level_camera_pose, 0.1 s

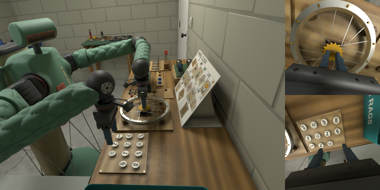R -150 431 498, 0 100 0, -8 0 -100, 62. L -33 501 804, 0 100 0, 4 0 100, 20. Base. Camera 559, -4 48 88, 100 8 0
R463608375500600500492500400062 L492625451500600500504500600020 B500500500

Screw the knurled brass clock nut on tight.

L492625451500600500552500585016
